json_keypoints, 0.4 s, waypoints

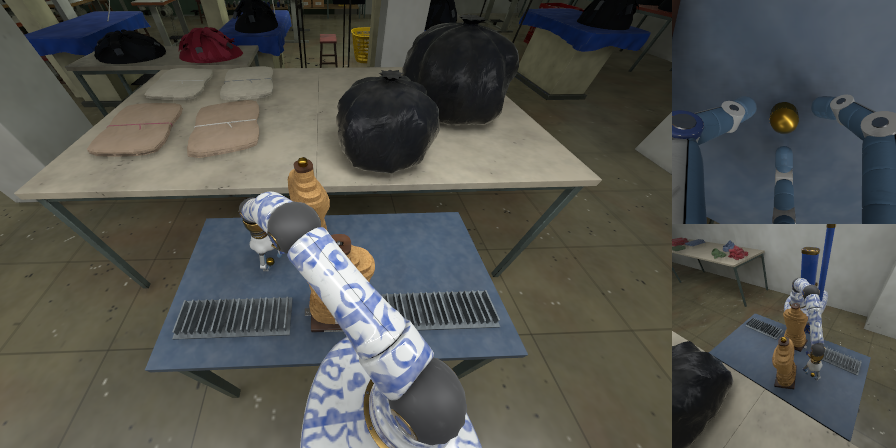R 562 319 28, 0 0 -100, -35 94 0, 56, tips 0 -36 147, 31 18 147, -31 18 147. Base. Head -7 49. Camera 18 142 808, 66 -8 -75, -12 -99 0
{"arm": {"points": [561.4, 319.3, 147.9, 574.7, 283.2, 28.0, 548.3, 354.3, 27.7], "thumb": [0.0, -35.8, 146.9], "index": [30.8, 18.0, 146.7], "middle": [-31.4, 18.2, 147.0]}, "base": [0.0, 0.0, 0.000], "head": [-0.121, 0.849]}

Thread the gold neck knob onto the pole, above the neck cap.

{"arm": {"points": [561.7, 319.8, 132.7, 575.3, 284.0, 12.9, 549.0, 355.0, 12.6], "thumb": [0.0, -35.2, 146.6], "index": [30.4, 17.7, 146.4], "middle": [-31.6, 18.4, 147.1]}, "base": [0.0, -0.2, -0.001], "head": [-0.119, 0.850]}
